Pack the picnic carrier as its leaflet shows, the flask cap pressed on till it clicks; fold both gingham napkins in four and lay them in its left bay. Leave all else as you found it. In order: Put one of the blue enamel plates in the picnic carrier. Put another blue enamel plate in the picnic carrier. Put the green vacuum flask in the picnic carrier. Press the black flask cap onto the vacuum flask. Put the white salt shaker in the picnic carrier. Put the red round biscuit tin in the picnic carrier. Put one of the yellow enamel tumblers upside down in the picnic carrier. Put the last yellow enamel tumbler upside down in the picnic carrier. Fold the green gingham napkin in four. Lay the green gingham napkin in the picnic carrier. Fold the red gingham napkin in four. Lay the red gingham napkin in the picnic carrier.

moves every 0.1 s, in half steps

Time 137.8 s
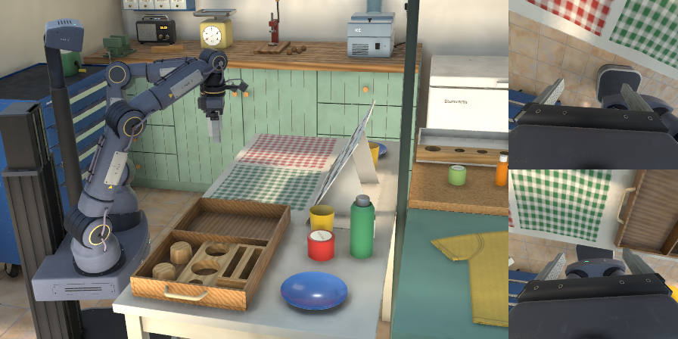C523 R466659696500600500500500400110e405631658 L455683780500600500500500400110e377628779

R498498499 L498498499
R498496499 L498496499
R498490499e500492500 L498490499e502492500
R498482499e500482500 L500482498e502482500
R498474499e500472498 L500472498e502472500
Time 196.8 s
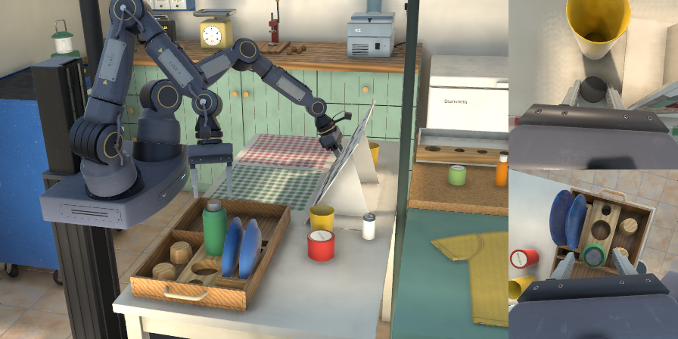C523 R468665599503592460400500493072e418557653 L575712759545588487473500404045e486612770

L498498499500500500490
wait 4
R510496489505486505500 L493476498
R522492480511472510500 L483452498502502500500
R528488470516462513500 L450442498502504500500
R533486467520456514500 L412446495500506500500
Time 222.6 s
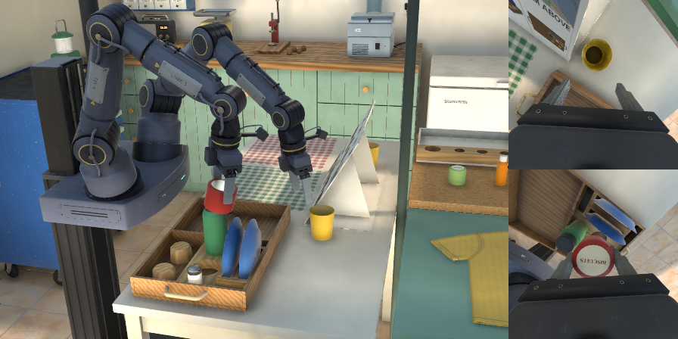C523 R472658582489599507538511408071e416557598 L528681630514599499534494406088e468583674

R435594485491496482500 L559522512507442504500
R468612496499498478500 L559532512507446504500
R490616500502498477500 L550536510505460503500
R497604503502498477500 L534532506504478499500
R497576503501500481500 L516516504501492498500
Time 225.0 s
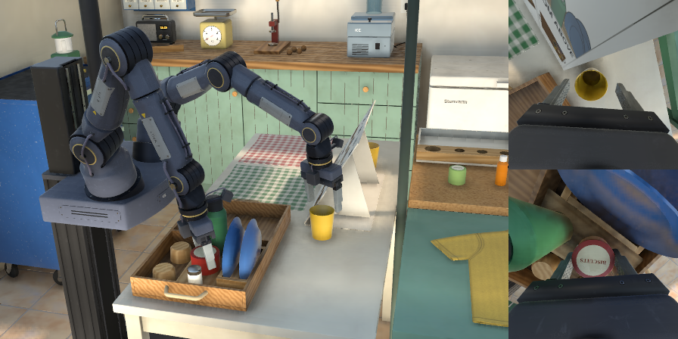C523 R463700580513599506541500409071e428569584 L542690632510599510569500428088e477601668

R499518502
hold
hold
R499500502500500500514
R499500502500500500511
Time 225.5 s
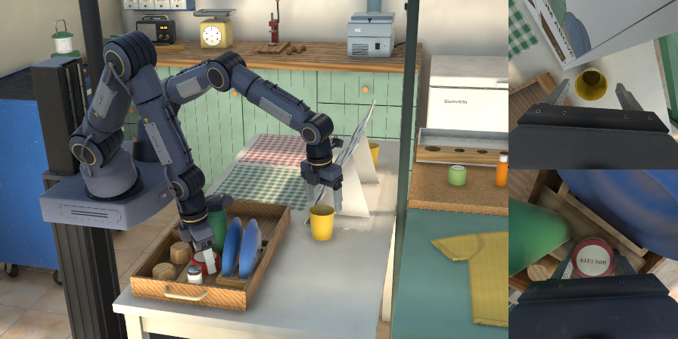C523 R463702580513599506541500409071e430570583 L542690632510599510569500428088e477601668

hold
R499500502
hold
hold
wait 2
R499476502 L494522501
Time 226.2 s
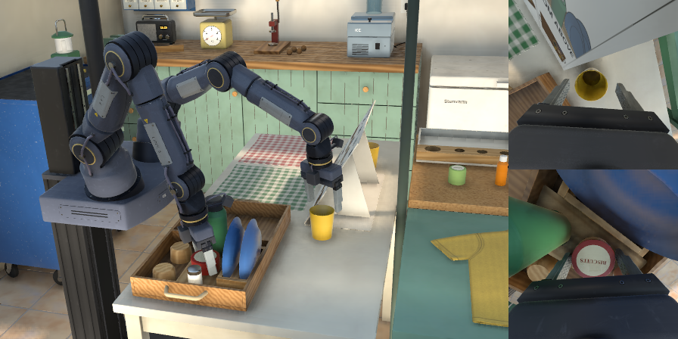C523 R463702580513599506541500409082e430571582 L542690632510599510569500428088e477601668

R499456502 L490544500
R499448502 L490552502
R499456502 L494542501
R498472500 L497526503
hold
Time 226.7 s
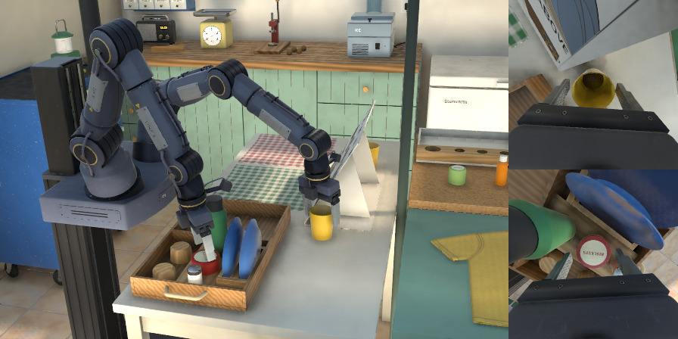C523 R463692580513599506541500409082e422564587 L541701632510599510569500428088e478606666

L500500502
hold
L499498502
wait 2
L499498502500500500460
L499498502500500500460
L499498502500500500460
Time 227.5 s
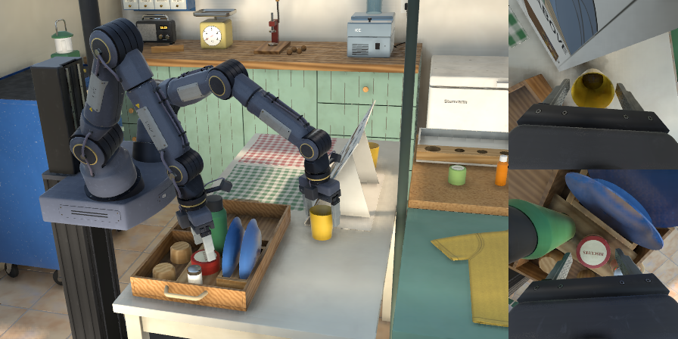C523 R463693580513599506541500409082e422564587 L541701632510599510569500428084e478606666

L499498502500500500460
L499498502500500500460
L499498502498500500490
L499498502498500500490
L499498502500500500490
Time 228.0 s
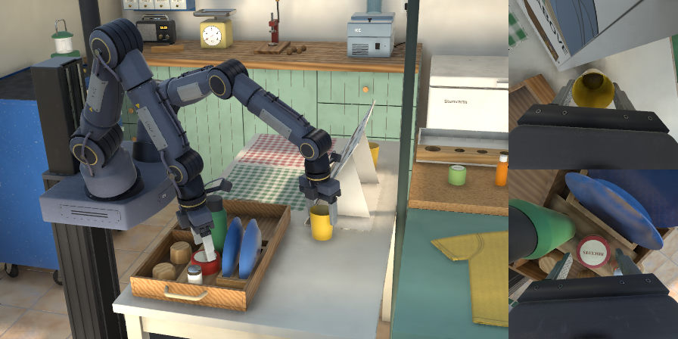C523 R463693580513599506541500409082e422564587 L541701632510599509569500428068e478606666

hold
hold
hold
hold
R499476504500502500497 L497476503496502499500
R499448504502502500500 L492454502492506500500
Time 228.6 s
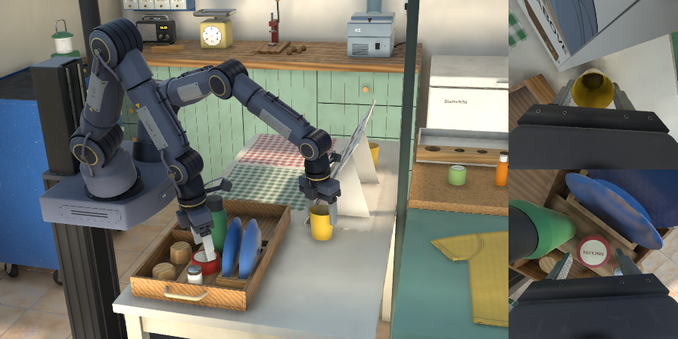C523 R463691580513599506540500409082e421563587 L541700632510599509569500428068e477605667

R499414504 L480438503475514500500
R501394504504502499500 L468442504461522501500
R510382516516506500500 L463444507453528501500
R520390530531510500500 L458450506449530502500
R534420543546514501500 L458452504449530502500
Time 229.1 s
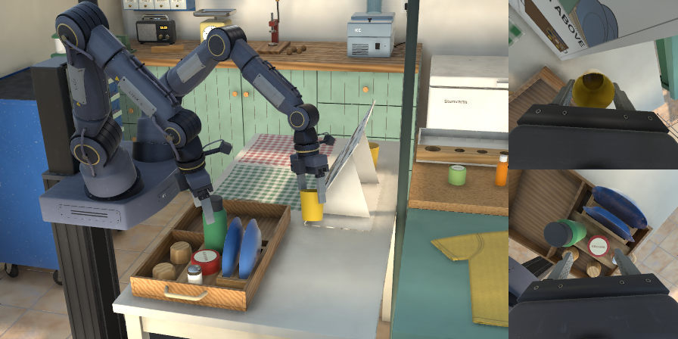C523 R465665583514598516536510407079e402556593 L533685632508596475554474420068e478583686

R544446553556518500500 L458448504449530501500
R548468560562520499500e548516480 L458448504448528499500
R548478558562520499500 L456446505446526497500
R547484556560518501500 L456446507445526493500e540532653
R547484554560518501500 L459446508446524491500e539554649
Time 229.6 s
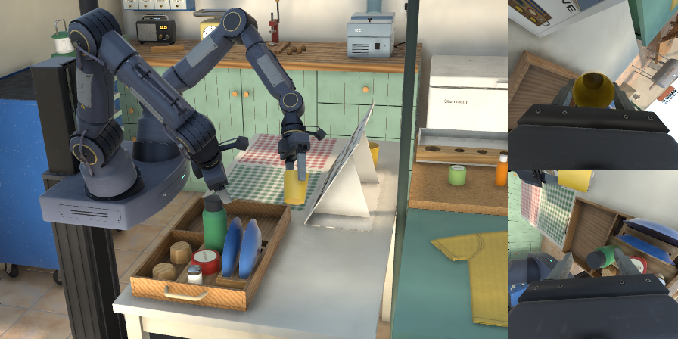C523 R477656597519577561521557421079e412560588 L522672633499574432532436430068e486580723

R547482554561516503500 L461444508446520489500
R546480552563516505500 L457442509443520487500
R546480552562512507500 L457442511443518487500
R546478550562510507500 L459442510443516485500
R545478548562508509500 L460440512440514484500
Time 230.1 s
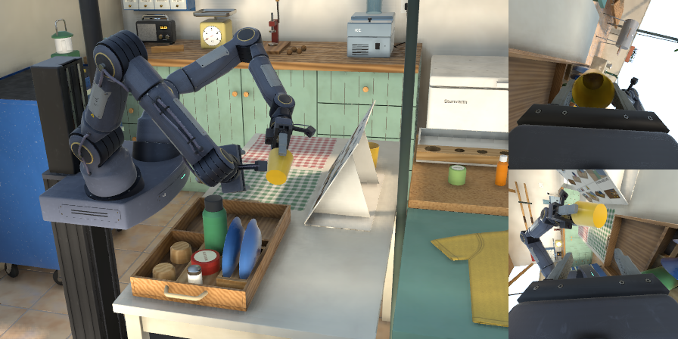C523 R489651611525536590508592461079e426571578 L511658635493535407512407464068e492604757

R542478545560508510500 L460442514443514485500
R536480536552506510500 L464450513451512487500
R527484526539504507500 L471462509465510490500
R512492514521502503500 L485480506480506495500
R501496506
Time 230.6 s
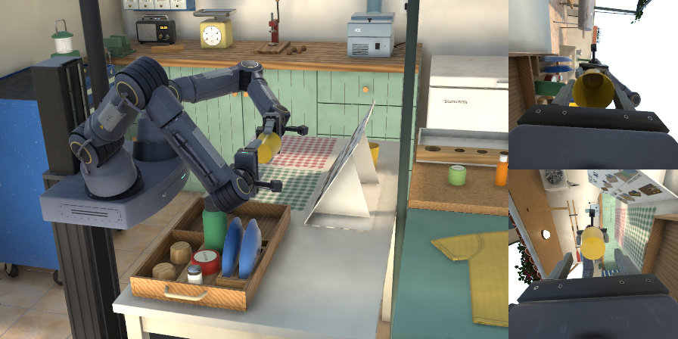C523 R498647619527501596500600499079e436584572 L504647638486501401500400499068e490631769

L498498500
hold
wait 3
R496500501
hold
hold
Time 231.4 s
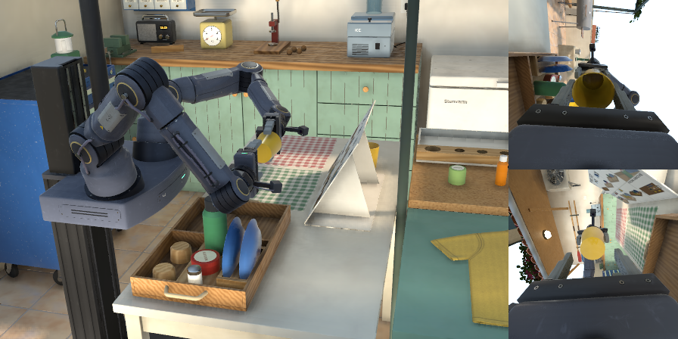C523 R498647619528500596500600500079e436584572 L504647638486500401500400500068e490631769

hold
R502498518502504500500
R507498537502506500500
R513498550
R515498552
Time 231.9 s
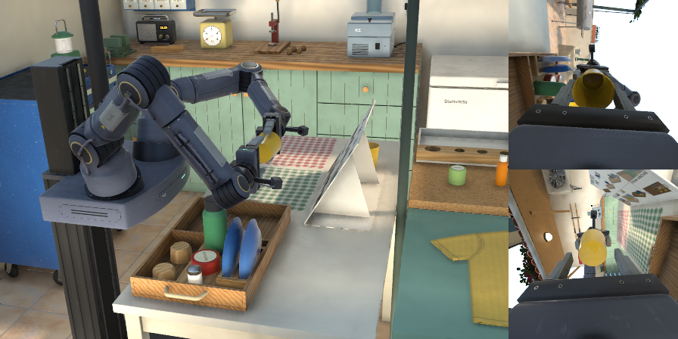C523 R500647627530499595500600501079e437583574 L504647638486500401500400500068e490631769

R514498546
R509498537
R503500520
hold
hold
hold
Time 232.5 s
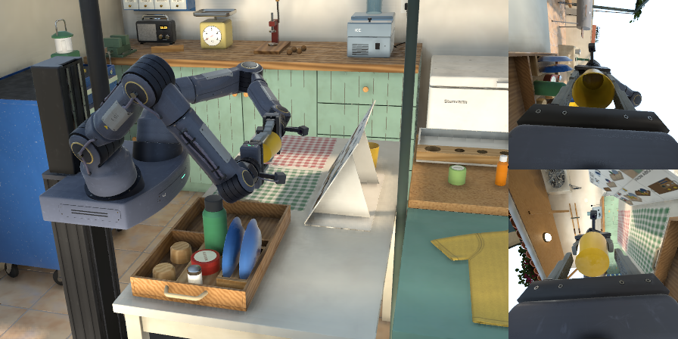C523 R502647633530499595500600501079e439583576 L504647638486500401500400500068e490631769

R498498500500500500460
R498498500500500500460
R498498500500500500460
hold
R498498500500500500460
R498500500500500500490
R498500500500500500490
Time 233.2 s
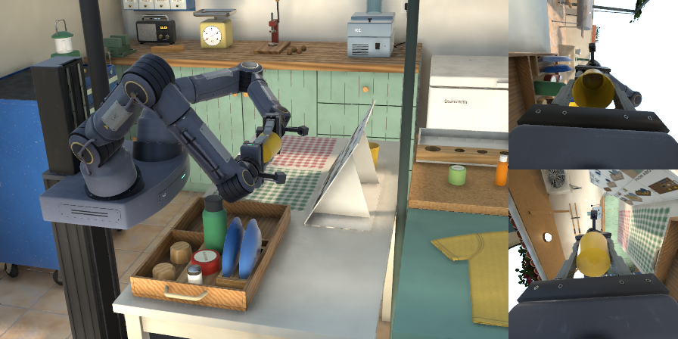C523 R502647633530499595500600501059e439583576 L504647638486500401500400500068e490631769

R496500501500500500490
hold
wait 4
L498498500498500500520
hold
hold
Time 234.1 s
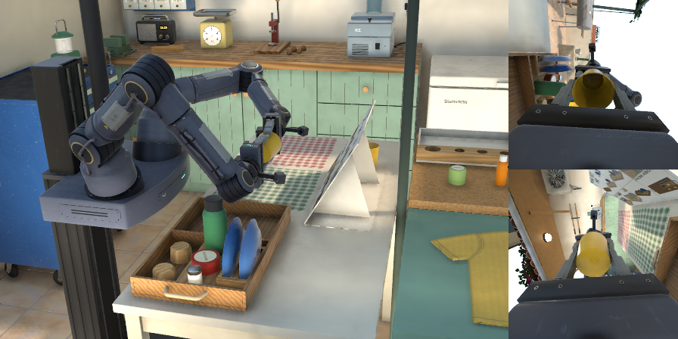C523 R502647633530499595500600501059e439583576 L504647638485500401500400500068e490631769

R498498500
hold
hold
hold
hold
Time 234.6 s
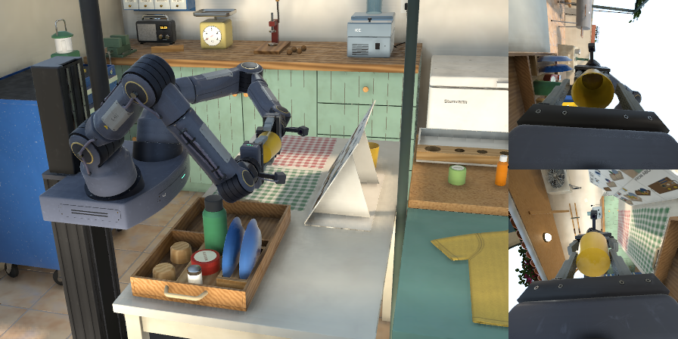C523 R502647633530499595500600501059e439583576 L504647638485500401500400500088e490632769

R495498489 L501498514
R490498478 L507498527
R489498474e498500499 L510498541
R490498478 L512498547
R493500487 L513500542
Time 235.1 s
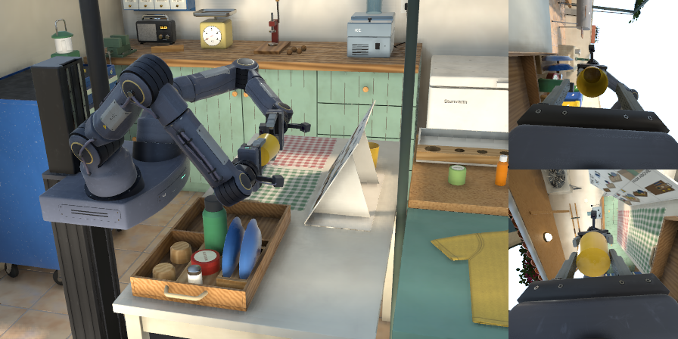C523 R500647628530499595500600501059e438583575 L506647646486500401500400500088e486629774

L509500529
L501498514
hold
hold
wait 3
L498500499
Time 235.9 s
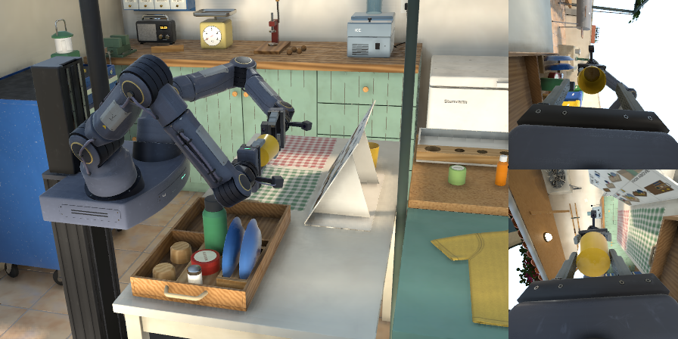C523 R500647627530499595500600501059e438583575 L507647649485500401500400500088e484628777

hold
L498498499
hold
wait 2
B500505500
B499514500
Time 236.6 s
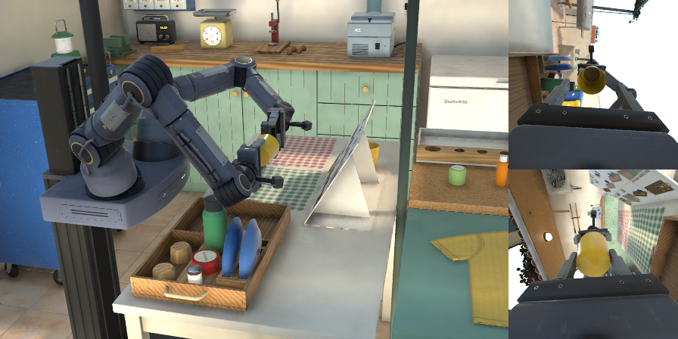C523 R500647628530499595500600501059e438583575 L507647649485500401500400500088e485628777

B498524500
B497534500
B496543500
B495551500
B495558500
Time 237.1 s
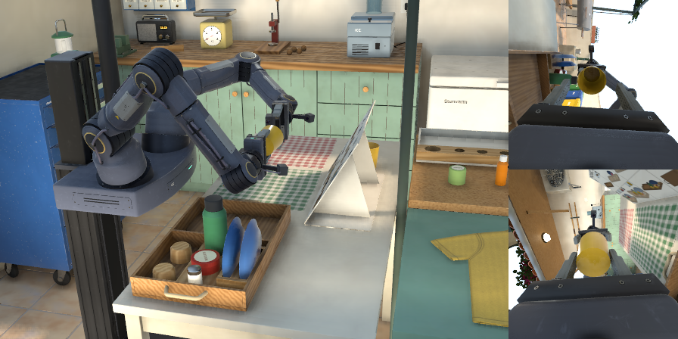C523 R504647649530499595500600501059e442583594 L511647671485500401500400500088e488628796

B495563500
B495567500
B494569500
B494571500
B494570500
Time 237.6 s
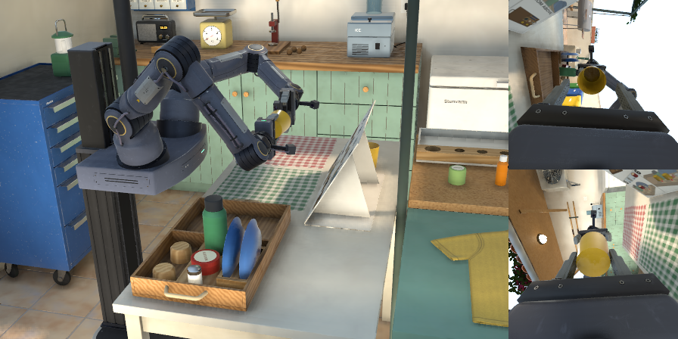C523 R511647685530499595500600501059e449583629 L519647706485500401500400500088e495628830

B494568500
B494564500
R497498497 B495560500
B496553500
B496545500
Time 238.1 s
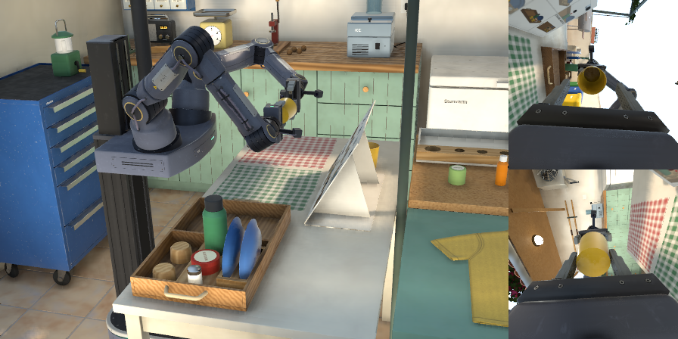C523 R518647716530500595500600501059e455583661 L525647737485500401500400500088e502628862

B497537500
B498528500
B499517500
B499507500
hold
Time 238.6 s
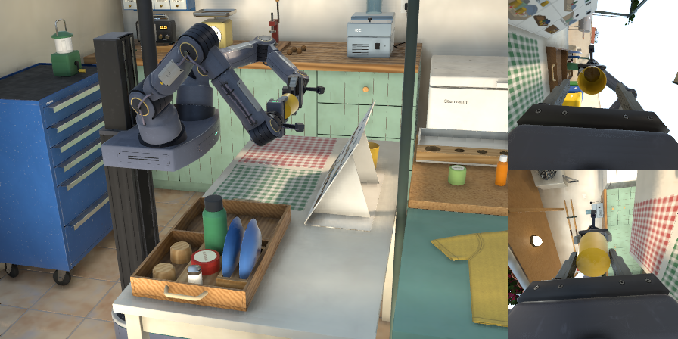C523 R520647726530499595500600501059e458583673 L527647747485500401500400500088e504628875

hold
hold
hold
hold
hold
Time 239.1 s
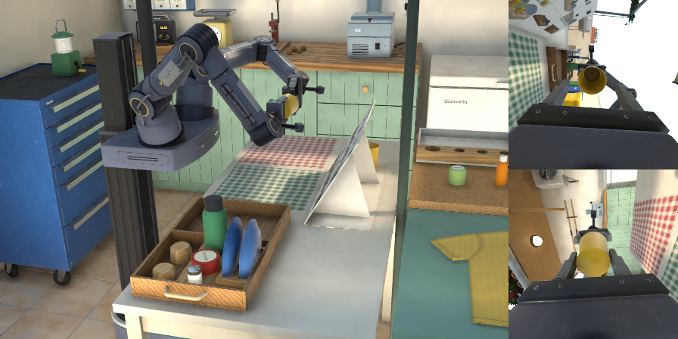C523 R520647726530499595500600501059e458583673 L527647747485500401500400500088e504628875

R485504481493500504500 L516510506514498488500
R471512460486502510500 L536522514528496479500
R456520433479504516500 L549530516538494470500
R443526413472504519500 L558534516545494466500
R433530399467504523500 L566534516547496464500
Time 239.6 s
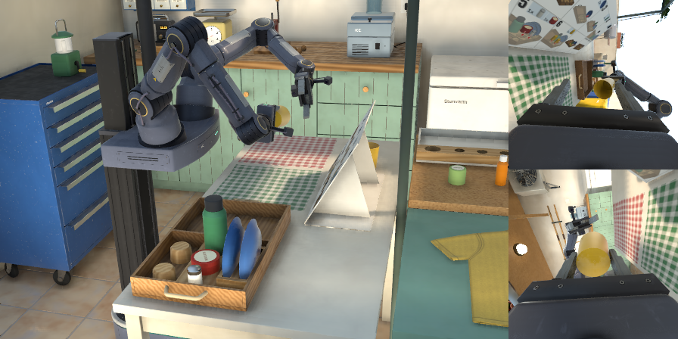C523 R510652710531520593488598483059e450577673 L538654751493531405479407471088e504611870

R430532394463504526500 L568532516548498463500
R430532392463504526500 L567528514549498465500
R427532388463504526500 L571524513549498465500
R427532390465506523500 L571522511549500465500
R427532390463506524500e485488508 L573520511549500465500
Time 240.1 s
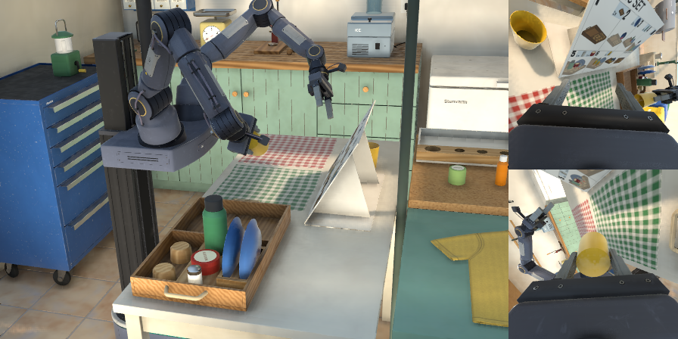C523 R492661681528555579466582454059e440571674 L557661754509569428454439436088e504588851

R427532388463506524500 L573518511549500467500
R429530390463508524500 L575520510549500467500
R426530385460510522500 L582526508551500465500
R426530387460510522500 L586538505548502467500
R426530387462510520500 L591556500541502473500
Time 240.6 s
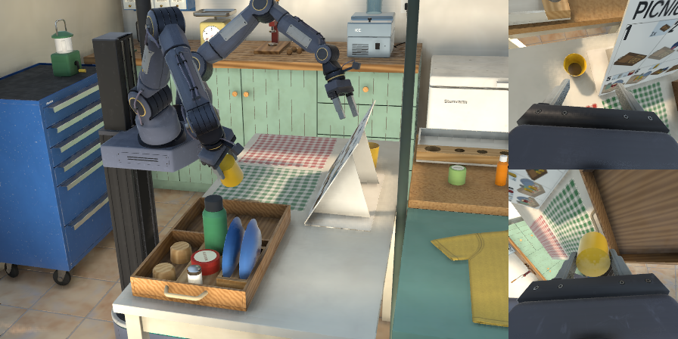C523 R473669652519583553447554435059e437569674 L579668756531587462441486420088e506581826

R428528386462512520500 L591576494532500480500
R428526386459512518500 L578584489517500487500
R428526384459512518500 L563582486507500494500
R426524385459512518500e515516486 L543566491
R426526387462512520500 L525546494
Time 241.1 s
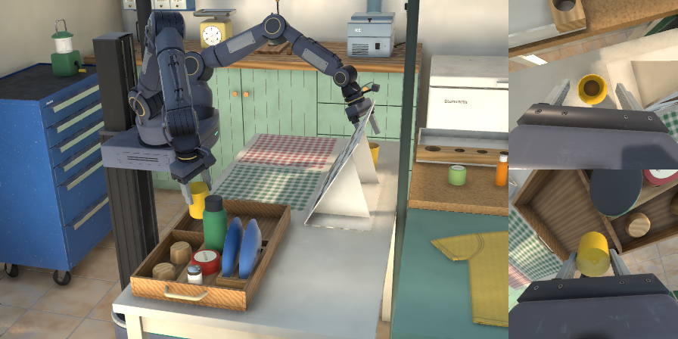C523 R455676621508598519433520428059e437571672 L597686753538588472441500419088e516598810

R433530397465510517500 L510524498
R440536410470510514500
R456536433479506507500
R476530461488502503500
R490518484494500501500
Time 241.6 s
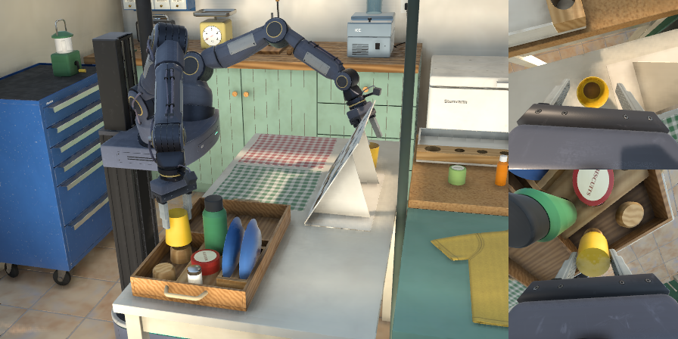C523 R444685602500600501428501431059e440579665 L597689753538588472441500419088e517601809

R498506499
hold
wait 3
R500496502 L499498504
hold
R499496504
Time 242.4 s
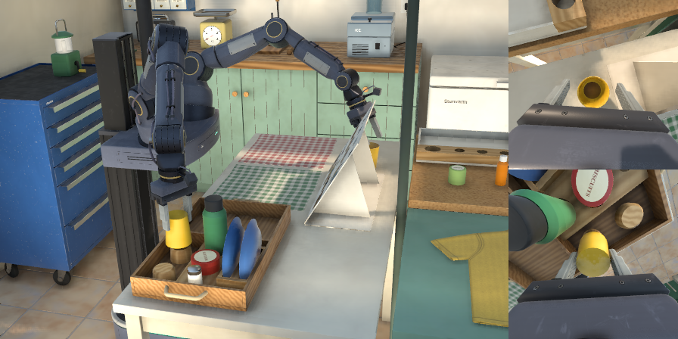C523 R444686602500600500428500431059e440579665 L598689753538588472441500419088e517601809

R499496504
hold
hold
R500508502497500497500
R501518504495500495500
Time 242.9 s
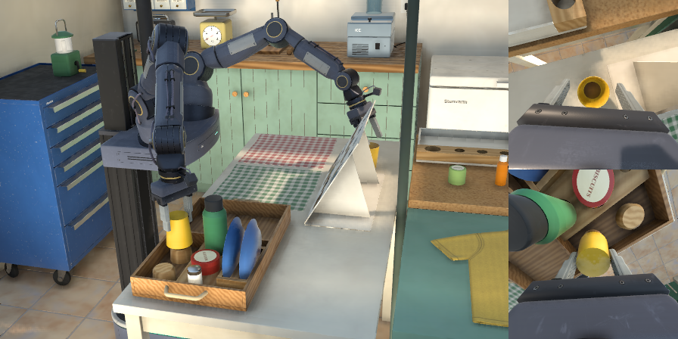C523 R444687603502600499428501431059e440579665 L598689753538588472441500419088e517601809

R501524504
R501524504
R499530502
R499532502
R499532502
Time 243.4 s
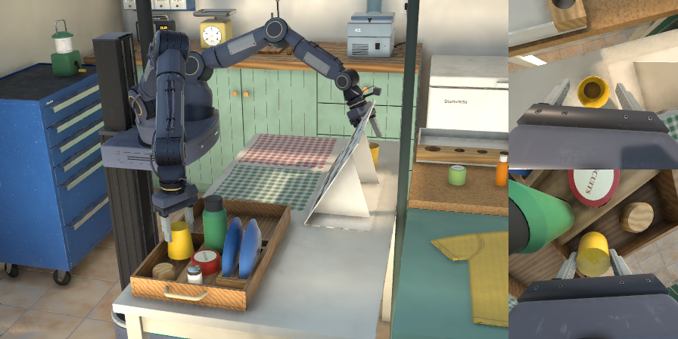C523 R444695603502600498428500431059e440583662 L598689753538588472441500419088e517601809

R499528502
R499516502
hold
hold
R499500502500500500517
hold
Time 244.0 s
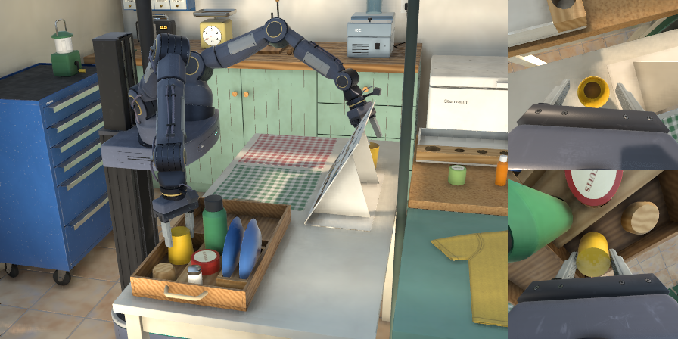C523 R444698603502600498428501431059e441585660 L598689753538588472441500419088e517601809

hold
hold
hold
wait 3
R499474502 L493522504
R499452502 L487546505500498500500
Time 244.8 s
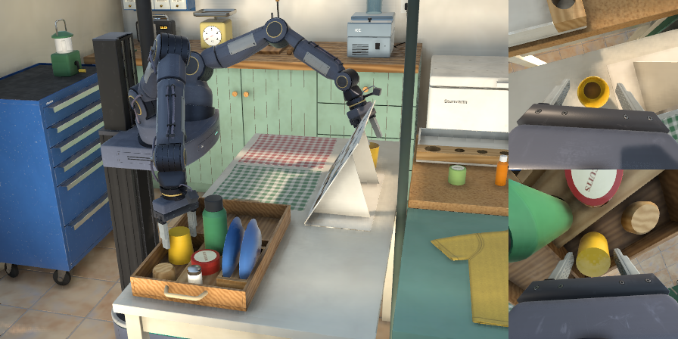C523 R444697603502600498428501431076e441584661 L597690753538588472441500419088e517602809

R499442502 L487558505
R499452504 L494548501
R499472502 L499528502
L499508502
hold
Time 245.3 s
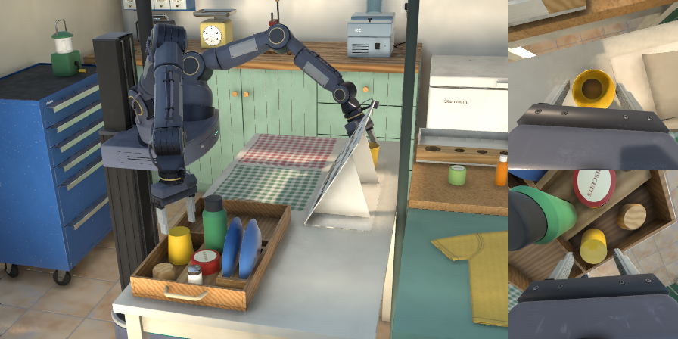C523 R444688603502600498428500431076e439579665 L596700753538588472442500419088e519606808

hold
L499498502500500500460
L499498502500500500460
L499498502500500500460
L499498502500500500460
L499498502500500500460
